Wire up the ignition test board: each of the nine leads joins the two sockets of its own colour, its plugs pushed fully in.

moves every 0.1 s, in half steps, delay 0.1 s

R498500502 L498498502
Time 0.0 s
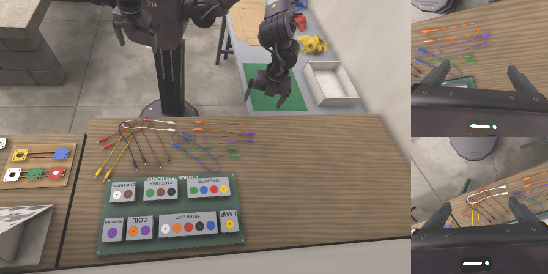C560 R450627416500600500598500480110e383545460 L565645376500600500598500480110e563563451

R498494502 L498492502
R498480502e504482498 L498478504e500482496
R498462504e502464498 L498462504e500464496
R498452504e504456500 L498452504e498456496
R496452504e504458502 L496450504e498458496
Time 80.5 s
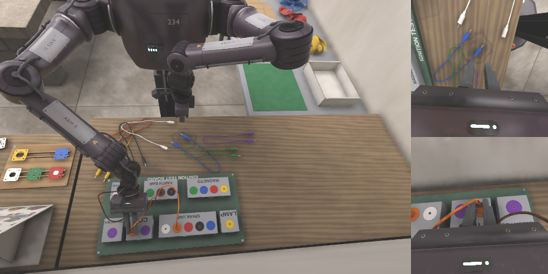C560 R456694268507564423400500491013e391604348 L492672373500600500494500600018e558573364

hold
R501486508 L509504491500504500500
R500470520e494482503 L525510469500512500500
R498460524 L545520445500526500500
R498458520 L561532426498540500500
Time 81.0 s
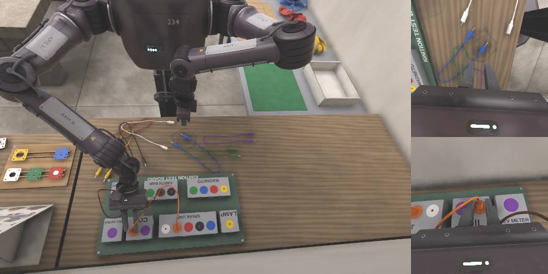C560 R456690271507564424400500491021e390602348 L495674368500600500501500600018e561574365

R496454524502496500500 L568542417498552500500
R494446539504492500500 L568550415500558500500
R491442551504490502500 L564558419500556500500e515518505
R490444557504488502500 L561568426498550500500
R488450559506486501500 L552574435498536498500
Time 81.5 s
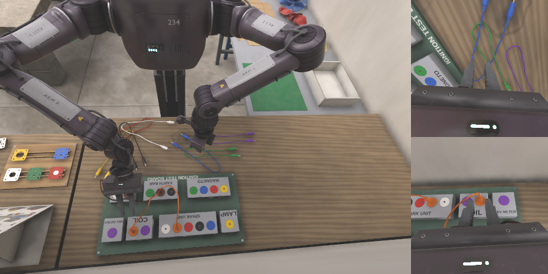C560 R454676281512566426401500484021e380595353 L513688345499600500548500588018e571578370

R488454561506486501500 L539580450498518498500
R488454563504488502500 L525574467498508500500
R488454565504488502500e463478534 L513560485
R490460561504490502500e471480529 L504542496
R491470549e480486522 L500524502
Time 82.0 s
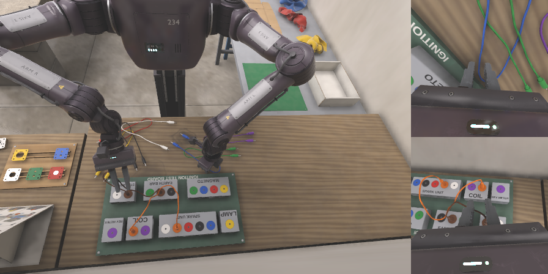C560 R451663298520570431404500472021e368588362 L522708334500600500559500581018e569588366

R495482531502498500500e489492513 L500512502
R499492514
hold
hold
hold
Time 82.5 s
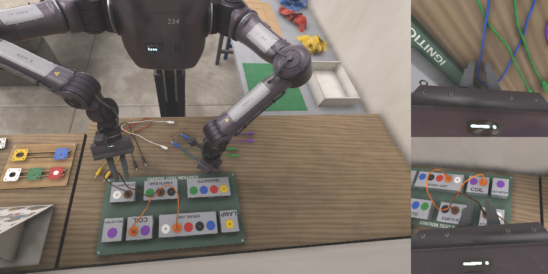C560 R449660303521570432404500471021e364586366 L522710334500600500559500581018e569591365

hold
hold
R502500500
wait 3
L500502500500500500482
hold
hold
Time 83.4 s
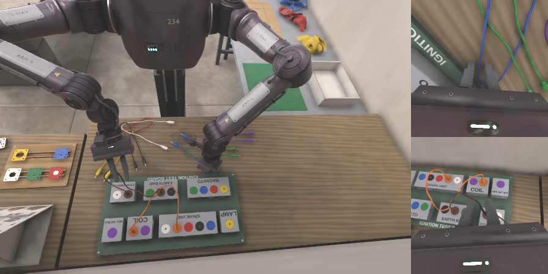C560 R450660303521571432404500471021e365586366 L522710334500600500559500581018e568591365

hold
hold
hold
L497488508
L489466515
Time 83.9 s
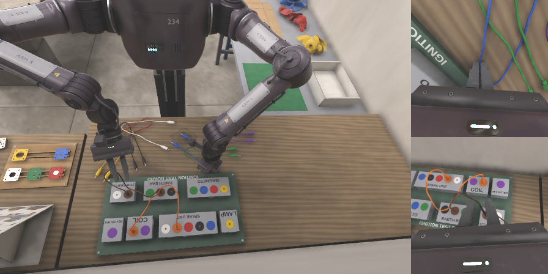C560 R450661303521571432404500471021e365586366 L522710334500600500559500581002e568591365

L480436522498498502500
L471410533498494504500
L466394542499490508500
L464392542499486512500
L466392540498482516500e537456545
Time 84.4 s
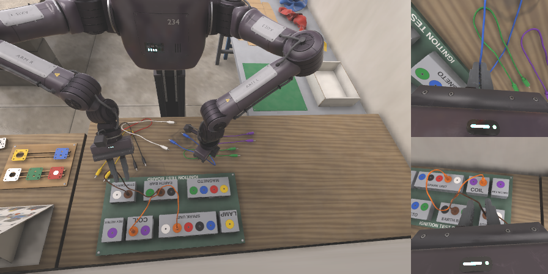C560 R450660303521571432404500471021e364586366 L515691341496600498555503583002e573581370

L466392540498478520500e541462552
L466392540500476524500e544472558
L466392540500474524500
L464392540500474524500
L464392540502476524500
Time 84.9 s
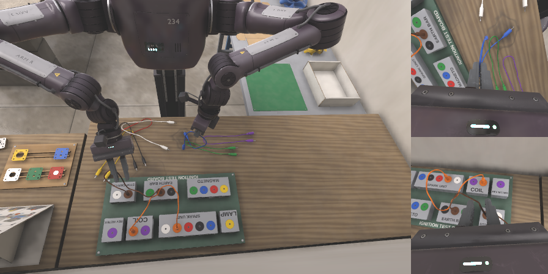C560 R450660303521571432404500471021e365586366 L506661351478597494535514593002e585571386

L467392535504476524500
L475392527504476524500e530492557
L485392512505478526500
L493392495505478526500
L500392480507478525500
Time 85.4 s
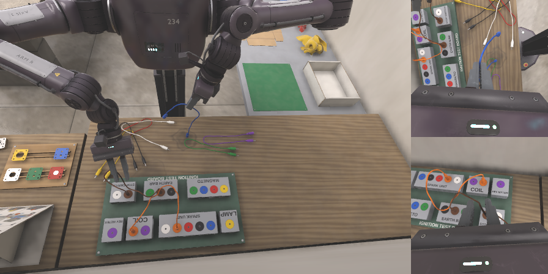C560 R450660303521571432404500471021e365586366 L498631358459590489509517598002e594570402

L501392468509478525500
L502404456509478527500e501498512
L501426446509480527500
L502454436506482523500
L503480425506484520500
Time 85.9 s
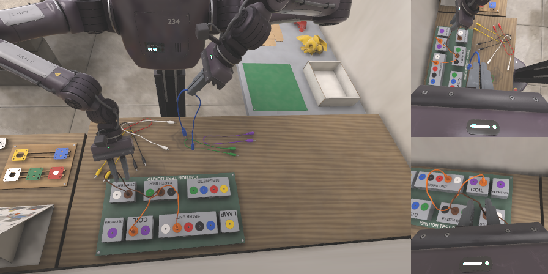C560 R450660303521571432404500471021e365586366 L499605348440579485485508599002e597571408

L502496415506488518500
L502500403505492514500
L502500399503494508500
L502500397e458476444
L502500399
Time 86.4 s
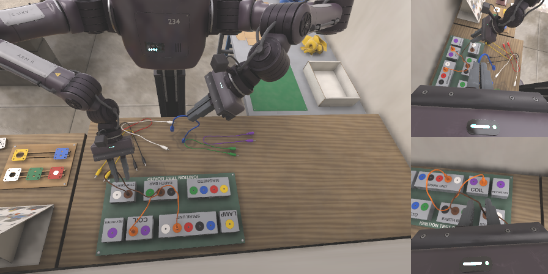C560 R450661303521571432404500471021e365586366 L500602323431571483475499597002e592571397

L502496399
R514500501 L503498405
R542502494 L501498413
R573506487 L504500423
R602510480 L505498433
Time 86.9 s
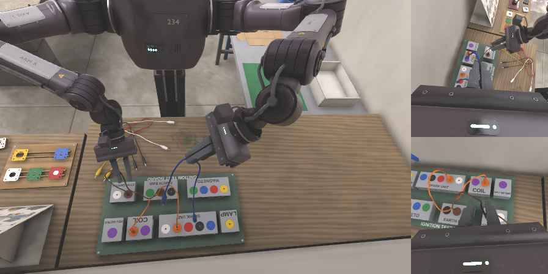C560 R453661302521571432404500471021e368586362 L500602295431571482475499597002e578565381

R618512478e618500430 L504498443
R621510480e623504442 L504498455
R619510480e622510456 L501496468
R617512480 L498496478
R605508484 L499498488
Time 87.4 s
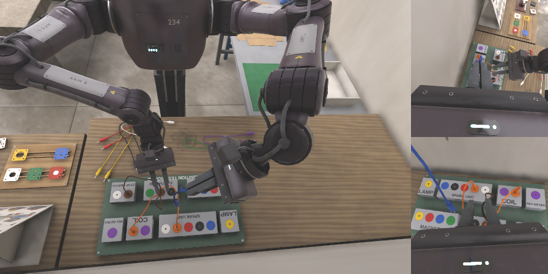C560 R484665296520571432404500471021e400587345 L502602280431570482474500597002e565563372

R581506488
R551502491
R520500498
hold
hold
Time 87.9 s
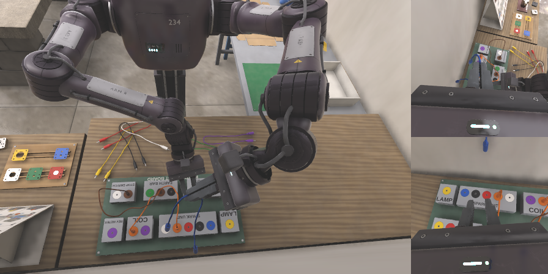C560 R504667292520571432404500471021e419591343 L502602278431570482474500597002e563563371

hold
hold
hold
R496498502
hold
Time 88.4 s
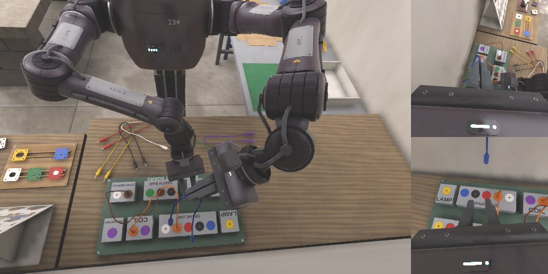C560 R504667292521571432404500471021e418591343 L502602278431570482474500597002e563563371

hold
hold
hold
hold
hold
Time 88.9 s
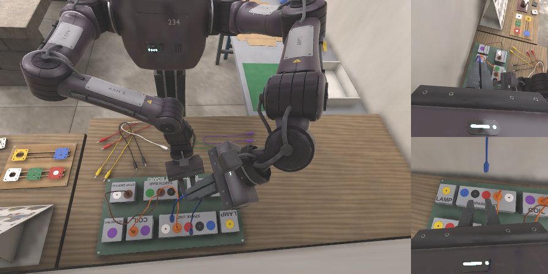C560 R503667292521571432404500471021e418590343 L502602278431570482474500597002e563563371

R498498502
hold
hold
hold
hold
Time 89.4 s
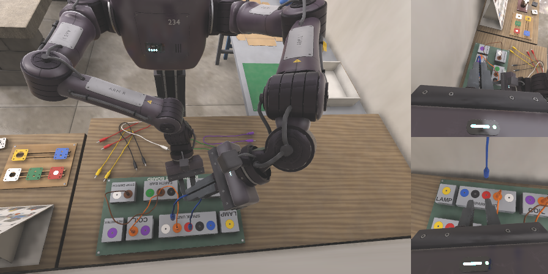C560 R503667292521571432404500471021e418590343 L502602278431570482474500597002e563563371

hold
hold
hold
hold
hold
